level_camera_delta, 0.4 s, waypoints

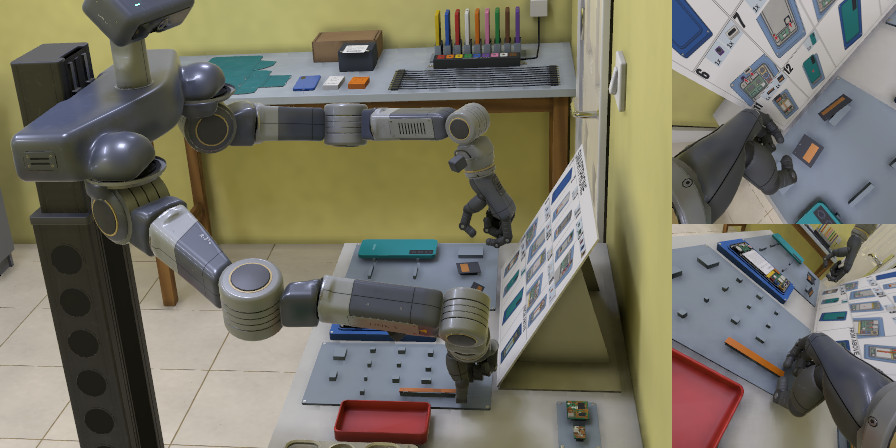R 131 891 1340, 0 100 2, 17 -2 99, 5, tips 17 33 107, 18 63 108, 6 43 74, -10 40 66, -21 39 60. L 217 837 1786, -37 92 13, -84 -39 39, 11, tips 18 -28 107, 18 -65 108, 6 -44 74, -10 -40 66, -21 -39 60. Base. Camera 895, -3 40 92, 100 8 0

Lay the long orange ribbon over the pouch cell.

R500500500500500501495t500502500i500494500m500500500r500500499l500500499 L500500500500500500501t500500500i499499500m500500501r500500499l500500499 B501499500
